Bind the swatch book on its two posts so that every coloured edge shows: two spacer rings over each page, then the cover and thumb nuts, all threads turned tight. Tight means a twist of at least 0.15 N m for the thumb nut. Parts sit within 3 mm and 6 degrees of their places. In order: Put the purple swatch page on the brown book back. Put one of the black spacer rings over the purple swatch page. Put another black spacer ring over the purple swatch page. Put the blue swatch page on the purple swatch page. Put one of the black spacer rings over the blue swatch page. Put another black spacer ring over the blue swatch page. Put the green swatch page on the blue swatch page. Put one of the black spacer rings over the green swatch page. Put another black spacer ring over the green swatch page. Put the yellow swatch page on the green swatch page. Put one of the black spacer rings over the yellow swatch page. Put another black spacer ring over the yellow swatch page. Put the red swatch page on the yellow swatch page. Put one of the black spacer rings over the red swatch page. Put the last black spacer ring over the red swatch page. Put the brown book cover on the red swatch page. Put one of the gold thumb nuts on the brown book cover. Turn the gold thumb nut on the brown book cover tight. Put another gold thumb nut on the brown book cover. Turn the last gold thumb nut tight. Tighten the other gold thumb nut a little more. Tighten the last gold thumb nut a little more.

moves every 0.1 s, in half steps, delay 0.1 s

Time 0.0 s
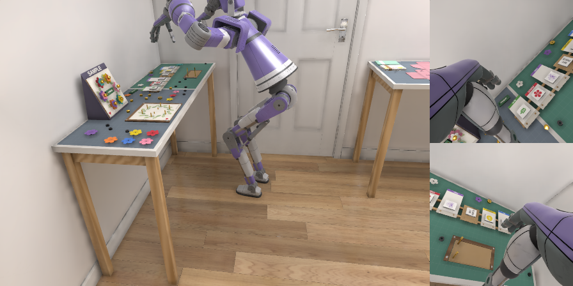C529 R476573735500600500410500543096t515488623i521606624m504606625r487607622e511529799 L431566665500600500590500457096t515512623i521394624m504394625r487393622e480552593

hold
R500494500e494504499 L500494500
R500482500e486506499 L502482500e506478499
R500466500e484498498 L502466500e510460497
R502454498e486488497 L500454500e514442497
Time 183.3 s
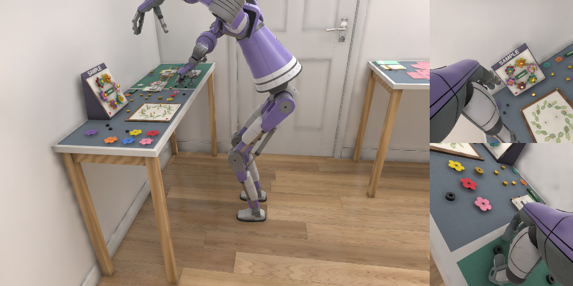C529 R451634675496600498406495465015t517525606i517567608m507543574r490540566e505566752 L436541571500600500599500484096t515512623i521394624m504394625r487393622e510518517

R500510500i500498500r500500499
R500510500i499501500r500500501
Ri500501500
hold
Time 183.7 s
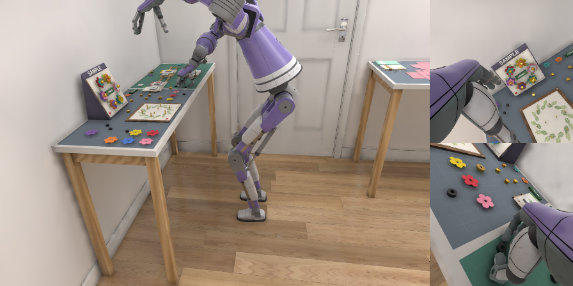C529 R452637675496600498406495466012t517527606i517565607m507543574r490540566e505568751 L436541571500600500599500484096t515512623i521394624m504394625r487393622e510518517

hold
R500502500t501500501
hold
R500500500
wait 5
Rt501502500i500499500
Rt500505500i500495500
hold
Ri501495500
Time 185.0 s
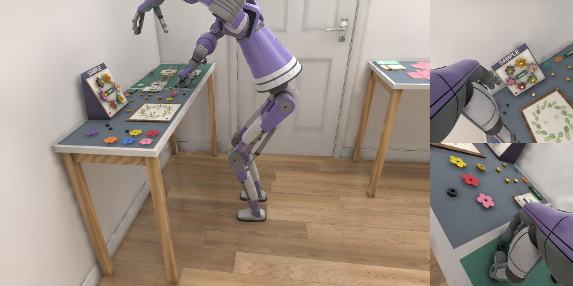C529 R452637675496600498406495465008t518530606i518564608m507543574r490540567e505568751 L436541571500600500599500484096t515512623i521394624m504394625r487393622e510518517

Rt500502500i500495500
hold
Rt500498499i500499499r500500499
Rt500501498i500498498m500500498r500500497
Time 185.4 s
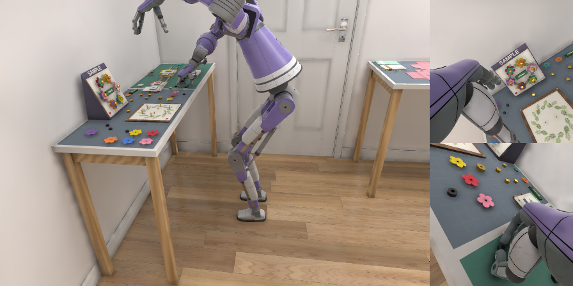C529 R452637675496600498406495465004t517532606i518560608m507543574r490540566e505568751 L436541571500600500599500484096t515512623i521394624m504394625r487393622e510518517

Rt500500499i500499499m500500497
Rt500502500m500500497r500500497
Ri500498500m500500497r500500497
hold
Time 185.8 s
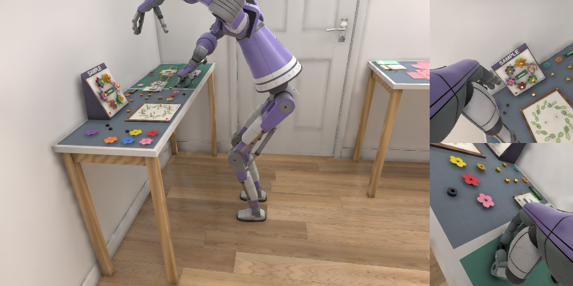C529 R452637675496600498406495465004t517532606i518560607m507543571r490540563e505568751 L436541571500600500599500484096t515512623i521394624m504394625r487393622e510518517

Rm500501498r500501498
Rt500502499i500497499
R500498500
R500496500
R500490500
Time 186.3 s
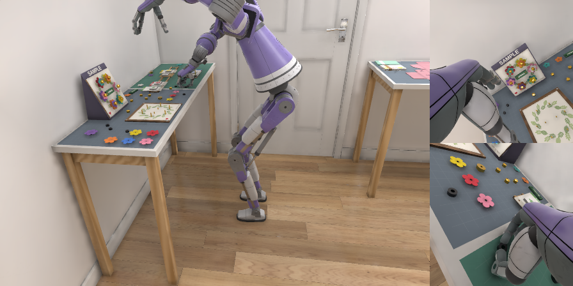C529 R452637675496600498406495465004t517533606i518560608m507544568r490541561e505568751 L436541571500600500599500484096t515512623i521394624m504394625r487393622e510518517

R500486500
R500480500
R500476500
R498456504500514500500
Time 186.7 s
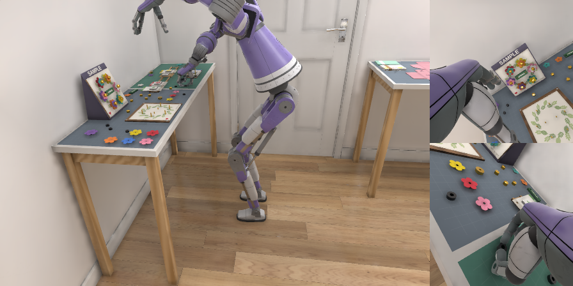C529 R452634675496600498406495465004t517533606i518560608m507544568r490541561e505567752 L436541571500600500599500484096t515512623i521394624m504394625r487393622e510518517

R495432508500530500500
R488424519500538500500
R481428530500540500500e486470501
R471444545502538500500
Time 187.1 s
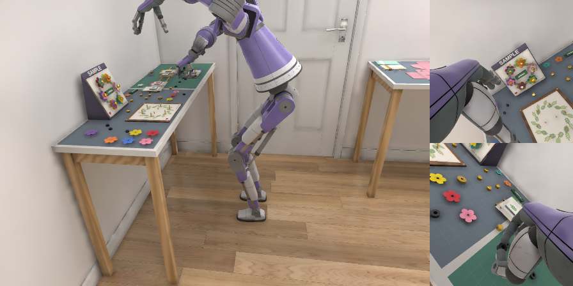C529 R450622677495600498402495482004t517533606i518560608m507544568r490541561e504563752 L436541571500600500599500484096t515512623i521394624m504394625r487393622e510518517

R464460559502540500500i501496498
R461480568500540498500m500500499
R462494573500540500500r500500499
R470502577502538500500t500501500
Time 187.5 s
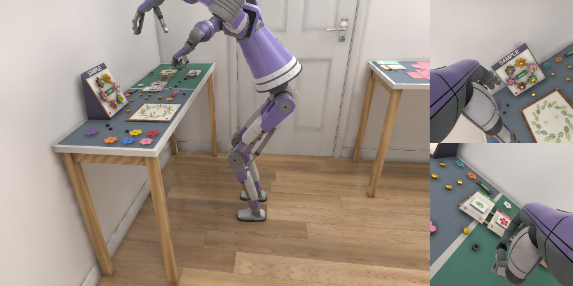C529 R444613688495600500401495511004t518533606i518559608m507544568r490541560e504559754 L436541571500600500599500484096t515512623i521394624m504394625r487393622e510518517

R482504581502540500500
R496502582500540500500e529488515
R510502579500538500500m500500499e533486515
R524502579500538500500t500502499e541488516
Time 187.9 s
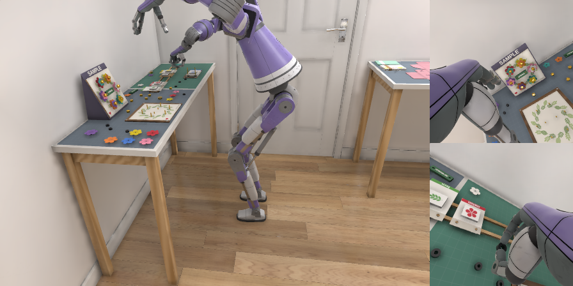C529 R440613705496600501408496539004t518533607i518559608m507544567r490541560e509557756 L436541571500600500599500484096t515512623i521394624m504394625r487393622e510518517

R536504576502540500500e545490517
R541506571502540500500r500501499
R543510569500540500500
R540516560500530500500m500500499
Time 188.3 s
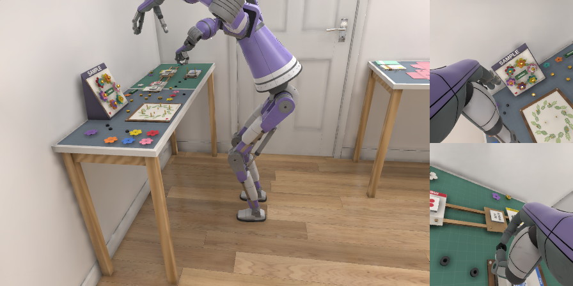C529 R446614721496600503422495563004t518533607i518559608m507544567r490542559e517555760 L436541571500600500599500484096t515512623i521394624m504394625r487393622e510518516

R531524547500518500500
R519520526500508498500
R507510509r500500499
Rt500503499i500495498
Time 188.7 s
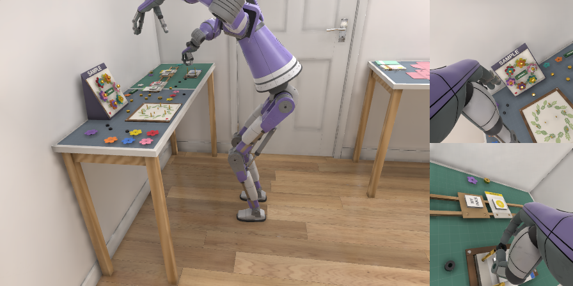C529 R453618731497600503433496574004t518533607i518559608m507544566r490542559e525554761 L436541571500600500599500484096t515512623i521394624m504394625r487393622e510518516

R498500500502500500500m500500499
Ri501495498
R500500500
hold
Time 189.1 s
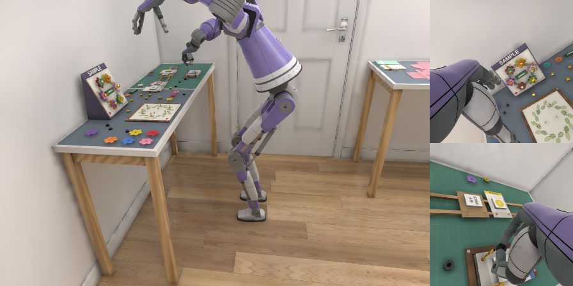C529 R453618731497600504433495574004t518533607i518559608m507544565r490542558e525554761 L436541571500600500599500484096t515512623i521394624m504394625r487393622e510518516

R500502498498500500500
R497506494
R497508492498500500500
R497508492498500500500
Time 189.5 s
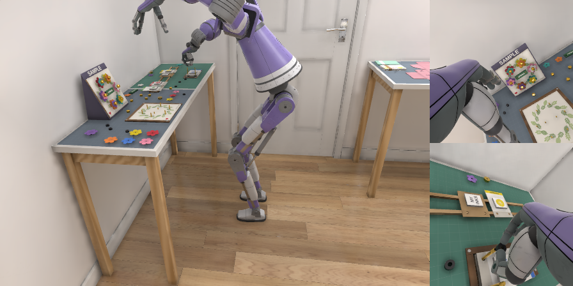C529 R452618731497600503433496574004t518533607i518559608m507544565r490542558e524554761 L436541571500600500599500484096t515512623i521394624m504394625r487393622e510518516

R496506496
R498504500
R498504504
R500504504
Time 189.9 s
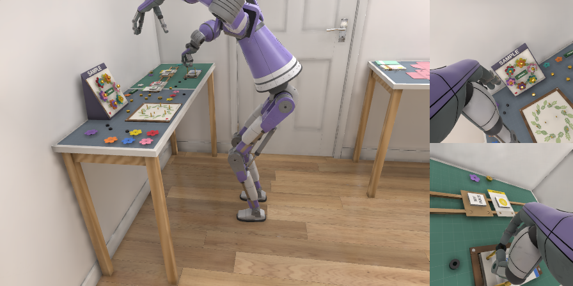C529 R452620730497600502433496574004t518533607i518559608m507544565r490542558e523555761 L436541571500600500599500484096t515512623i521394624m504394625r487393622e510518516

R500504504
R500506504
R500506502
R500506500
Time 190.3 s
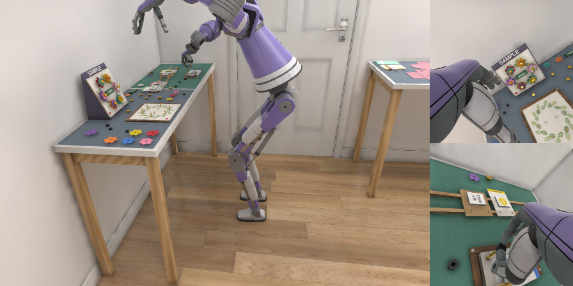C529 R452621730497600502433496575004t518533607i518559608m507544565r490542558e524555761 L436541571500600500599500484096t515512623i521394624m504394625r487393622e510518516

R500508498
R500510498
R500512500
R500512500
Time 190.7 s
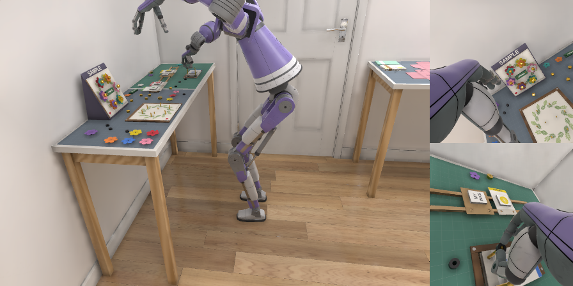C529 R452622730497600502433496574004t518533607i518559608m507544565r490542558e523556761 L436541571500600500599500484096t515512623i521394624m504394625r487393622e510518516

R500512500
R500512500
R500512500
R500512498
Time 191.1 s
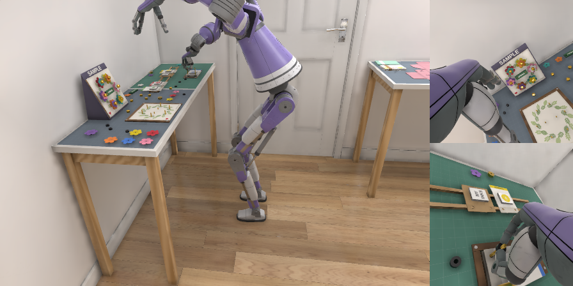C529 R452625730497600502433496575004t518533607i518559608m507544565r490542558e523557760 L436541571500600500599500484096t515512623i521394624m504394625r487393622e510518516

R500512498
R500512500
R500512500
R500512500
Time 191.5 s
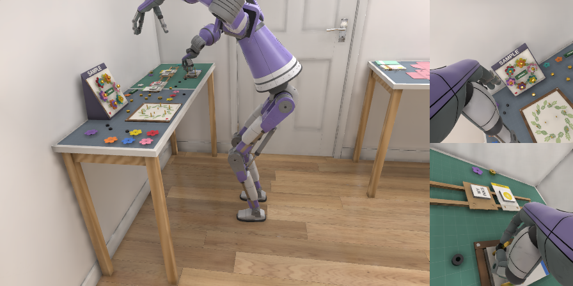C529 R452627730497600502433496574004t518533607i518559608m507544565r490542558e523558760 L436541571500600500599500484096t515512623i521394624m504394625r487393622e510518516

R500512500
R500512500
R502512500
R500512500
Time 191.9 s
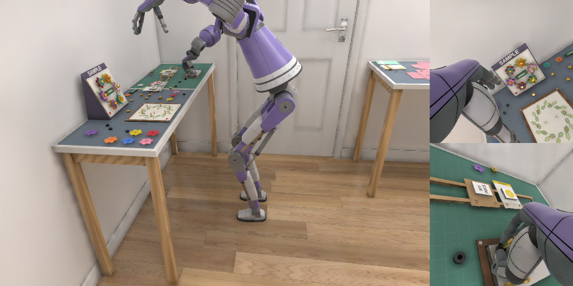C529 R452630730497600502433496575004t518533607i518559608m507544565r490542558e522559760 L436541571500600500599500484096t515512623i521394624m504394625r487393622e510518516

R500512500
R500510500
R500510500e494498499
R500508500
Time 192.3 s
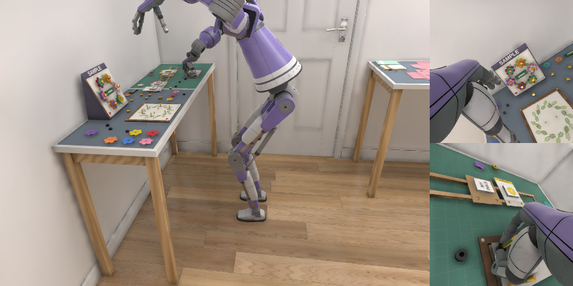C529 R452632730497600502433496574004t518533607i518559608m507544565r490542558e522560760 L436541571500600500599500484096t515512623i521394624m504394625r487393622e510518516

R500498500
hold
hold
hold
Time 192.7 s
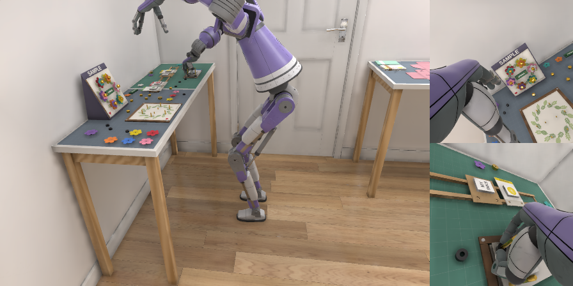C529 R452632730497600502433496574003t518533607i518558608m507544565r490542558e521559760 L436541571500600500599500484096t515512623i521394624m504394625r487393622e510518517

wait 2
Ri500497499
Rt500501500i500499500
Rt500499500i500501500
Rt500498500i500502500
Rt500497500
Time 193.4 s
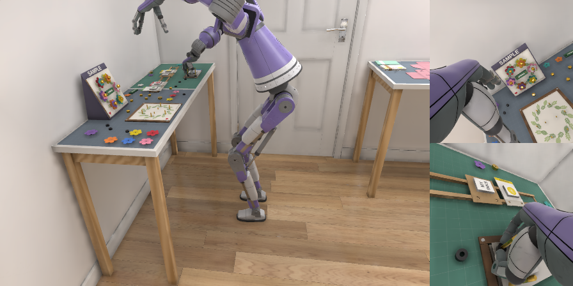C529 R452632730497600502433496574004t518532607i518559609m507544565r490542558e521559760 L436541571500600500599500484096t515512623i521394624m504394625r487393622e510518517

Rt500497500i500502500
Rt500495500i500506499m500500502r500499502
Rt500498499i499506499m500499505r500499505
Rt500499500m500499507r500499505
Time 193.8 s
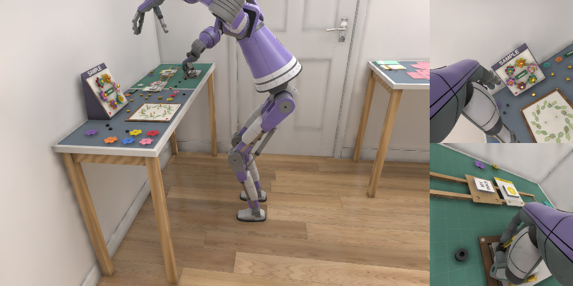C529 R452633730497600502433496575010t518528607i518563608m507544565r490542558e521559760 L436541571500600500599500484096t515512623i521394624m504394625r487393622e510518517

Rm500500506r500499505
Rm499500504r500499504
hold
R500492500m500500502
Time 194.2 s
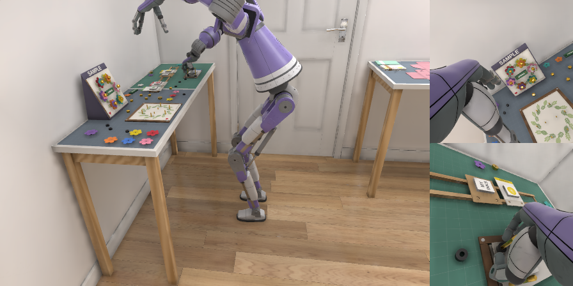C529 R452633730497600502433496574013t518527607i517567608m507543573r490540565e521559760 L436541571500600500599500484096t515512623i521394624m504394625r487393622e510518517

R500470500
R498444500
R497418494500494500500
R494414479500486500500
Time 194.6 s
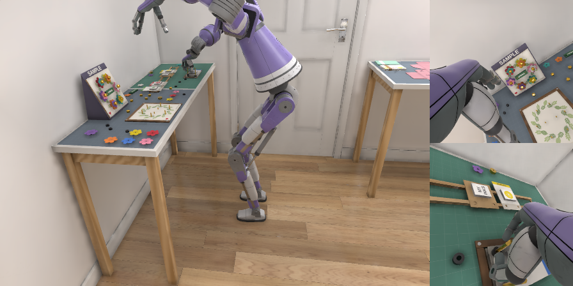C529 R452626730497600502433496575013t518527607i517567608m506543574r490540566e522557760 L436541571500600500599500484096t515512623i521394624m504394625r487393622e510518517

R485436448500478500500
R474462419500470500500
R468484402500468500500
R468496400500468500500
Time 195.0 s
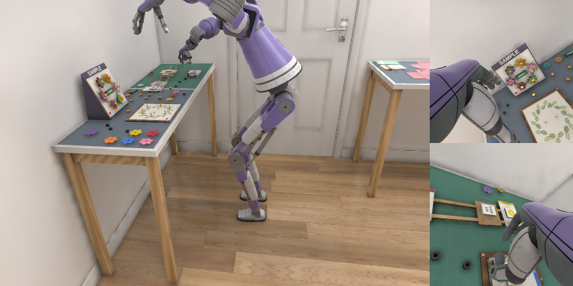C529 R449613720496600502423496563013t518527607i517567608m507543574r490540566e519555760 L436541571500600500599500484096t515512623i521394624m504394625r487393622e510518517

R468500396500466500500
R468504398500466500500e427522462
R470514400500466500500e432520461
R473530409500466502500e442524458
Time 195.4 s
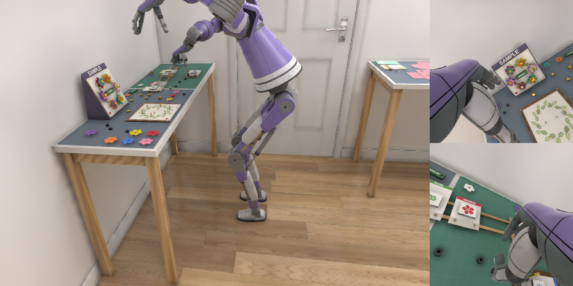C529 R442612699496600501410496543013t518527607i517567608m507543574r490540566e504561753 L436541571500600500599500484096t515512623i521394624m504394625r487393622e510518517

R479558431500468502500e467532470
R488578459500472500500
R496576481500480500500
R499558494500488502500
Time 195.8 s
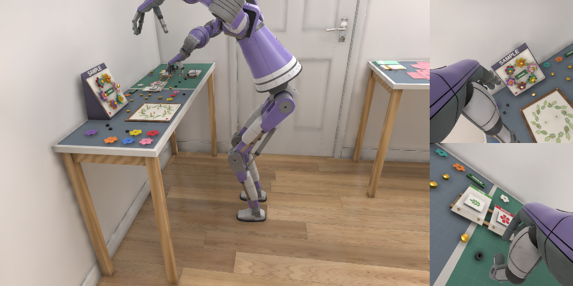C529 R437623684496600501402496522013t518527607i517567608m507543574r490540566e496567746 L436541570500600500599500484096t515512623i521394624m504394625r487393622e510518517

R500528498
R500508500
hold
hold
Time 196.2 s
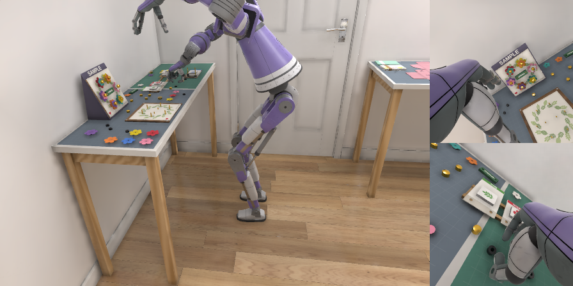C529 R437631683495600501401495516013t518527607i517567608m507543574r490540566e497570746 L436541571500600500599500484096t515512623i521394624m504394625r487393622e510518517

R499514494
R497526488
R497530490
R498526496
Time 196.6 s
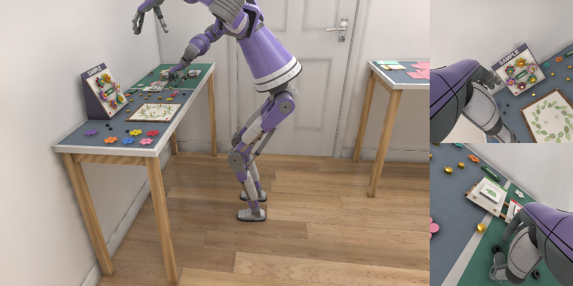C529 R437633682495600501402495517013t518527607i517567608m507543574r490540566e496572744 L436541571500600500599500484096t515512623i521394624m504394625r487393622e510518517

R500518500
hold
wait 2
Rt500504500i501495500
hold
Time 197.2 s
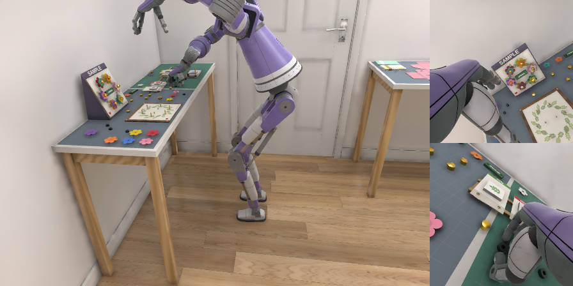C529 R437637681495600501401495516012t518528606i517567608m507543574r490540566e496574743 L436541571500600500599500484096t515512623i521394624m504394625r487393622e510518517

Rt500504500i501495500
Ri500495500
Ri500495500
Rt500502501i500495500
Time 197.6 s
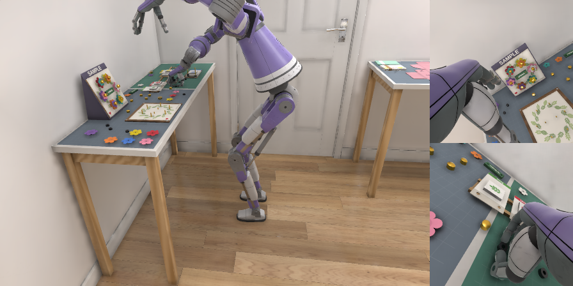C529 R437637681495600501401495516006t517531606i518561608m507543574r490540566e496574743 L436541571500600500599500484096t515512623i521394624m504394625r487393622e510518517

Rt500499500i500500499
Rt500502499i500498498m500500498r500500499
Rm500500497r500500497
Rt500503499i500496499m500500497
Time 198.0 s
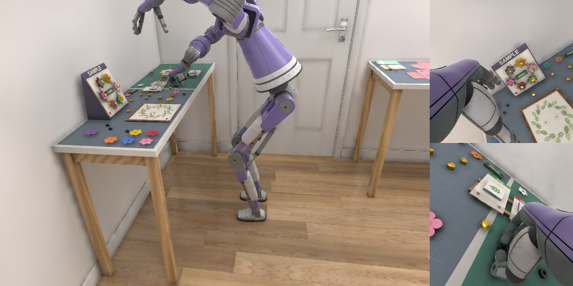C529 R437637681495600501401495516004t517532606i518559607m507543574r490540566e496574743 L436541571500600500599500484096t515512623i521394624m504394625r487393622e510518517

Rm500500497r500500497
Ri501496499m500500497r500500497
Rm500500497
Rm500500497r500500497
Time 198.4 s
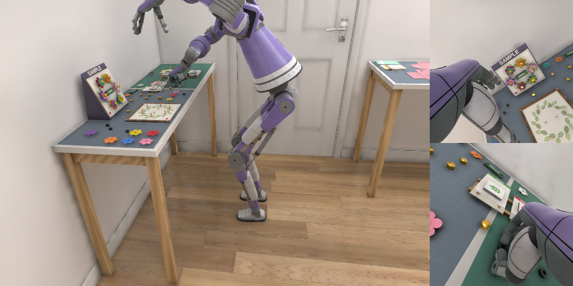C529 R437637681495600501401495516003t518533606i518559608m507544570r490540562e496574743 L436541571500600500599500484096t515512623i521394624m504394625r487393622e510518517

hold
Rm500500497r500501498
hold
R500500500
R500496500m500501499r500501499e496492500
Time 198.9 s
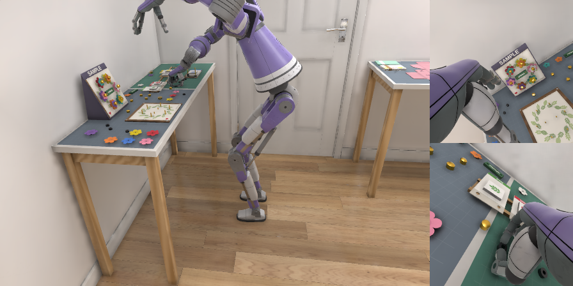C529 R437637681495600501402495517003t518533606i519559608m507544566r490541558e496574744 L436541571500600500599500484096t515512623i521394624m504394625r487393622e510518517

R500492500
R498488500
R500484500
R500478500
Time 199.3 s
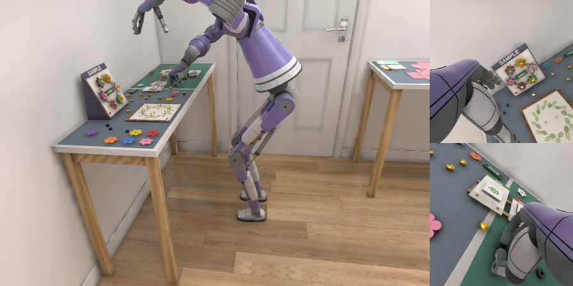C529 R437635681495600501402495517003t518533606i519559608m507544565r490542558e496572744 L436541571500600500599500484096t515512623i521394624m504394625r487393622e510518516

R500462502500492500500
R502438504500476500500
R507422513500466500500
R514422524500462500500e541434546
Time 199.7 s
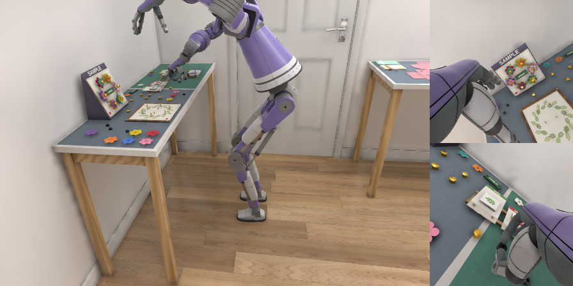C529 R437627682495600501401495509003t518533606i519559608m507544565r490542558e497568747 L436541571500600500599500484096t515512623i521394624m504394625r487393622e510518516

R522436540500460498500
R530456557498460498500
R535474570498460500500
R539490574498462500500
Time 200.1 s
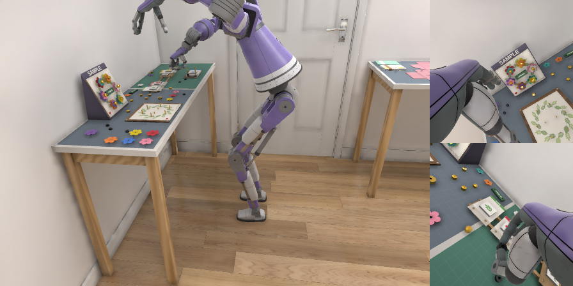C529 R442613691496600499403495477003t518533606i519559608m507544565r490542558e509555757 L436541571500600500599500484096t515512623i521394624m504394625r487393622e510518516

R541502575500462500500
R541504575500462500500
R540504577500460500500
R538502576500460500500
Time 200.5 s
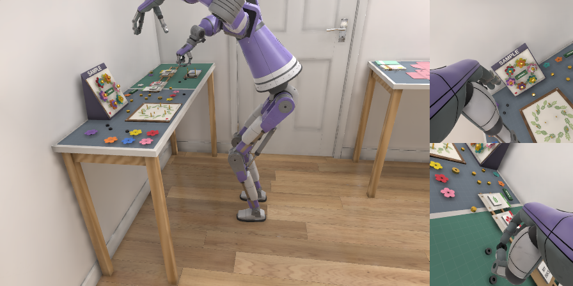C529 R451613707496600497413495452003t518533606i519559608m507544565r490542558e530548763 L436541571500600500599500484096t515512623i521394624m504394625r487393622e510518516

R538506576500460500500
R540508577500460500500
R537514566500466500500
R529522551500476500500
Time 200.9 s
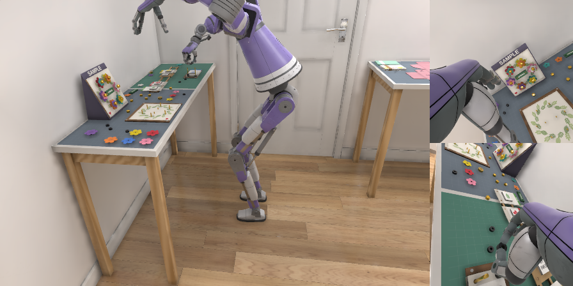C529 R459614723496600496429495430003t518533606i519559608m507544565r490542558e542545763 L436541571500600500599500484096t515512623i521394624m504394625r487393622e510518516

R519524532500486500500
hold
R502504502
hold
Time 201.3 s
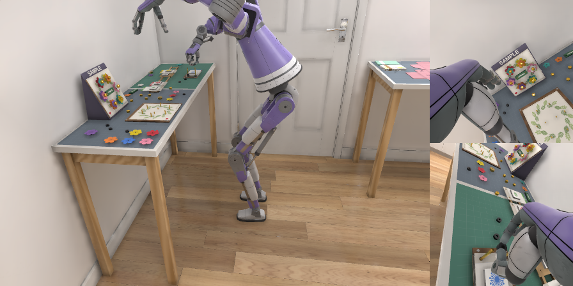C529 R462618728496600496435494424003t518533606i519559608m507544565r490542558e544545763 L436541571500600500599500484096t515512623i521394624m504394625r487393622e510518516

hold
R502502498
R506504499500500498500
R508508499
R508508497
R508508497
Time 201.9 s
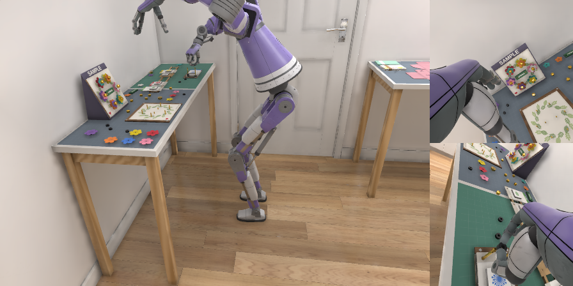C529 R463619728497600496435495424003t518533606i519559608m507544565r490542558e544545763 L436541571500600500599500484096t515512623i521394624m504394625r487393622e510518516

R506506497
R502506498
R498506498
R496506500
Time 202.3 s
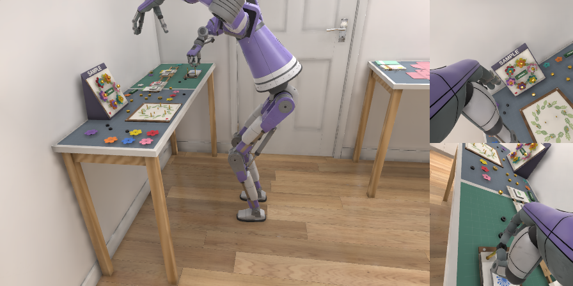C529 R464620728497600496435495424003t518533606i519559608m507544565r490542558e545545763 L436541571500600500599500484096t515512623i521394624m504394625r487393622e510518516

R496504500
R496504498
R498504498
R498506500t500501500i500495498
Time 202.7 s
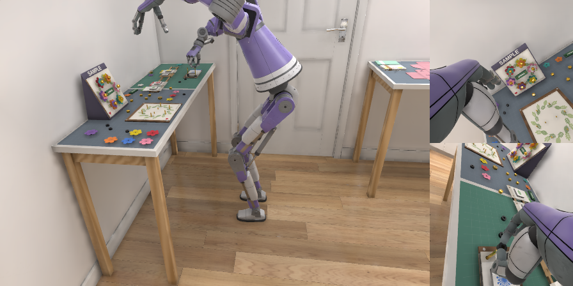C529 R463621727497600496435495424003t518533606i519559608m507544565r490542558e544545763 L436541571500600500599500484096t515512623i521394624m504394625r487393622e510518516

R500508500
R502510500
R502512502
R502512502
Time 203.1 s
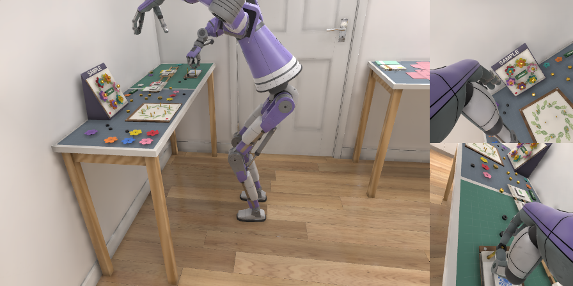C529 R463623727497600496435495424003t518533606i518559608m507544565r490542558e543546763 L436541571500600500599500484096t515512623i521394624m504394625r487393622e510518516

R500512500
R500512500
R500512500
R500512500
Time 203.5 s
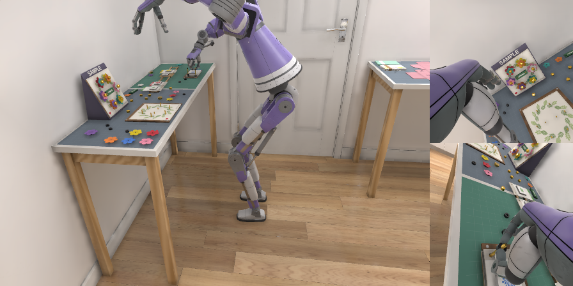C529 R463625727497600496435495424003t518533606i518559608m507544565r490542558e543546763 L436541571500600500599500484096t515512623i521394624m504394625r487393622e510518516

R500512500
R500512500
R500512500
R500512500
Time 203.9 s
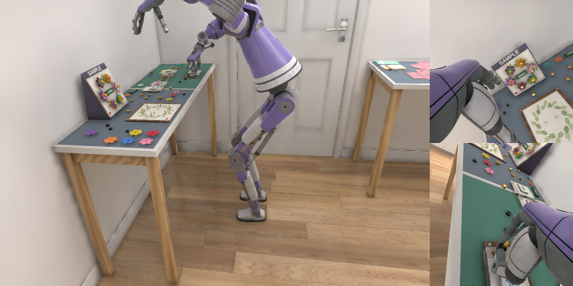C529 R464628727498600496435495424003t518533606i518559608m507544565r490542558e542547763 L436541571500600500599500484096t515512623i521394624m504394625r487393622e510518516

R500512500
R500512500
R500512500
R500512500
